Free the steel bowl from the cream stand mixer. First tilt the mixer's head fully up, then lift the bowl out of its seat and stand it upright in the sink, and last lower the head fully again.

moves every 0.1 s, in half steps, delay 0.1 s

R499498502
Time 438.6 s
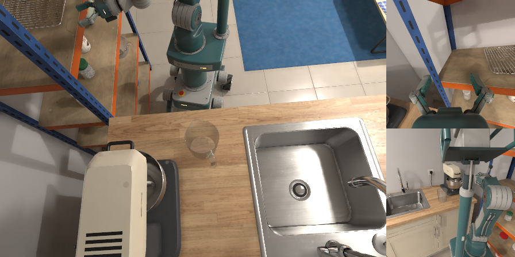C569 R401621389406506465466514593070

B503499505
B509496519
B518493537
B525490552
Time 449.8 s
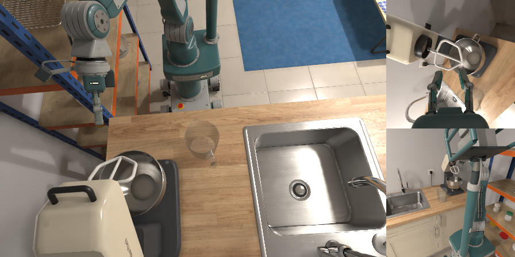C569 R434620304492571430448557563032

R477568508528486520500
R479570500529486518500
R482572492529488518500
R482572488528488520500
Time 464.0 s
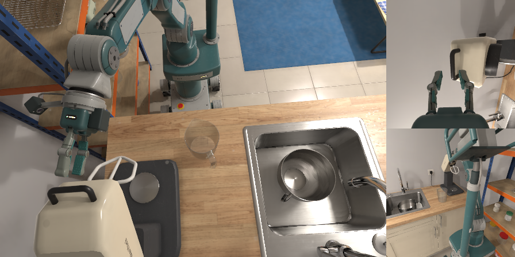C569 R441590266486520403498598521032

R492508468
R494504478
hold
R498498499
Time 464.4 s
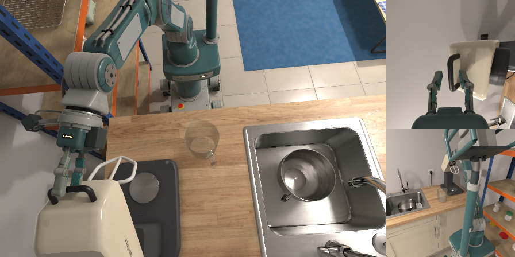C569 R440591260486520403498598521032

hold
hold
R501496503500500500468
hold
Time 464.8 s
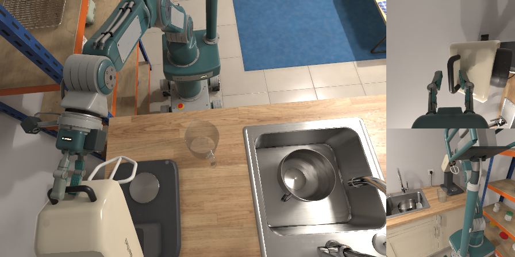C569 R440591260486520403498598521031

hold
hold
R498494504
hold
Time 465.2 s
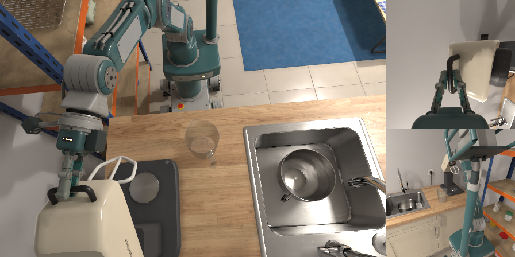C569 R440592260486521403499598521010

R499496506
R497502519502500501500
R496514537506500501500
R495528559508500502500
R494542574512500502500
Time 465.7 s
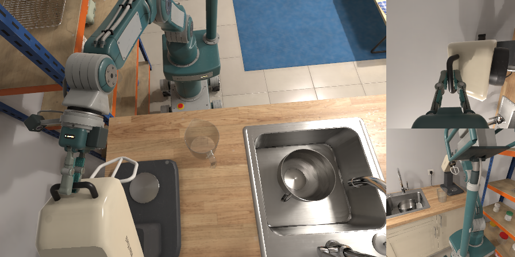C569 R440595264487523404499597524011

R493554579515500501500
R494560577517500502500
R495568571517502502500
R496572566517502502500
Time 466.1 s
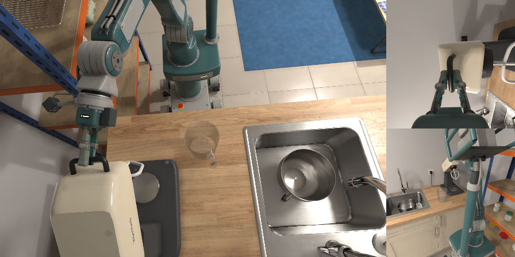C569 R438608279487533406497594533011

R495578559518500501500
R496580553516500500500
R497584544516500500500
R498584538516500500500
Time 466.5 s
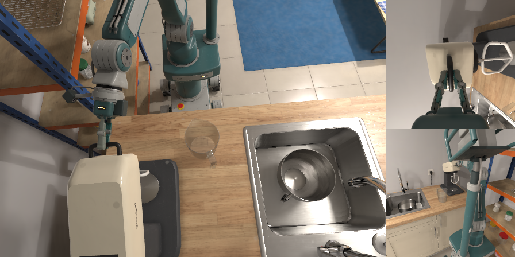C569 R437625291486542410496590543011

R498578529516500500500
R498564520513500498500
R499544513508500498500
R500526509505500498500
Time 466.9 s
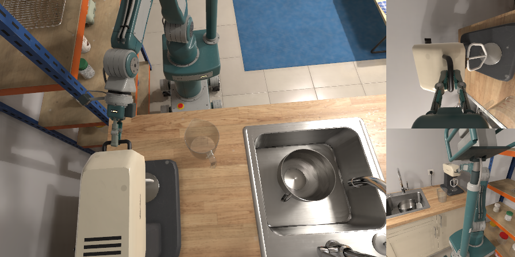C569 R437642296485551415495585552011

R500508504
hold
hold
R501498503501502498523
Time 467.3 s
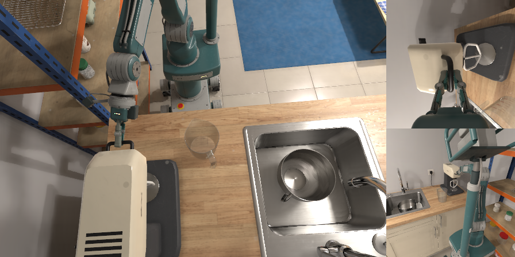C569 R437643297485551416495585553011

hold
R499496502501500498500
hold
hold
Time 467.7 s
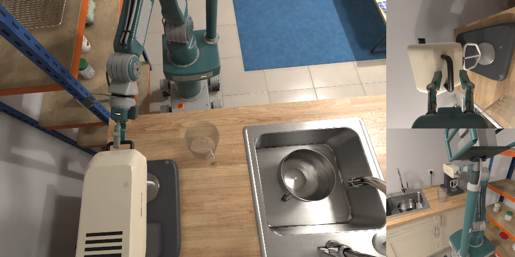C569 R437643297485552416495585553034

hold
R501492510
R504484523
R505472541501500498500
R505462562505500498500
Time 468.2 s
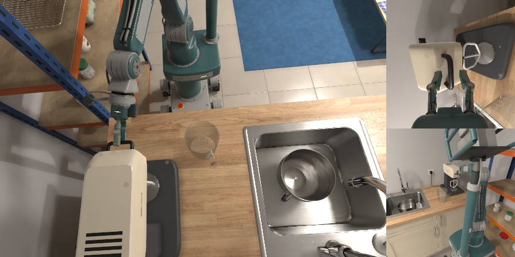C569 R438641301485552416496584553034

R500454575513500501500
R492452585524500502500
R487452586530500503500
R485454581531500501500
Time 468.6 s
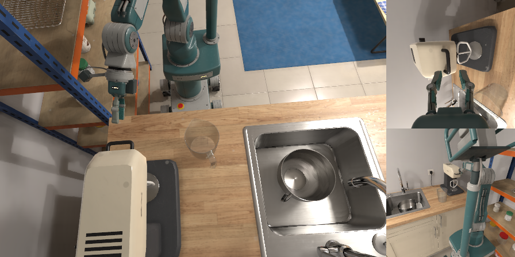C569 R437631318485564425495575566034

R487462566527500501500
R490472547520500502500
R494482528513500501500
R498492512
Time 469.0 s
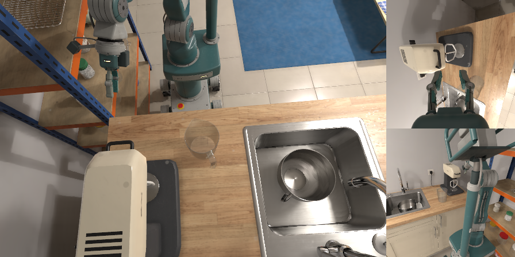C569 R435625329484575435494565576034

hold
hold
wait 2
R497498501
R497500501
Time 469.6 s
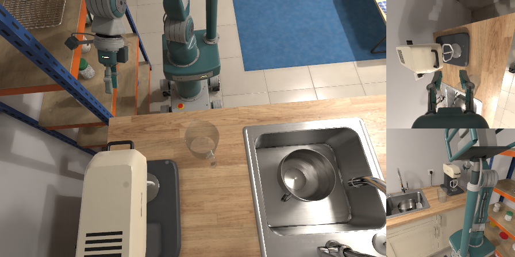C569 R434625330484575436494564577034

hold
hold
hold
hold
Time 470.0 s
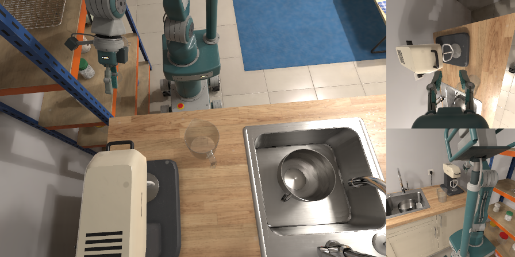C569 R434625329484575436494564577034

hold
hold
hold
hold
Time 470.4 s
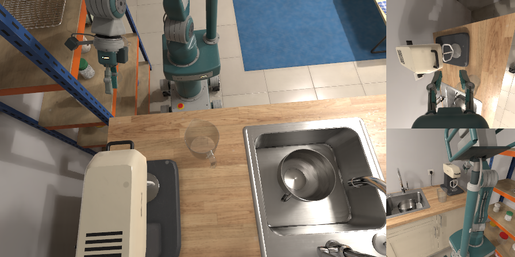C569 R434625329484575436494564577034

hold
hold
hold
hold
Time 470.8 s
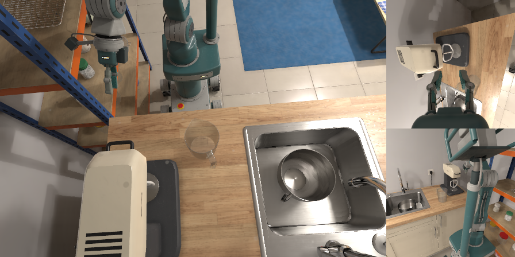C569 R434625329484575436494564577034

done
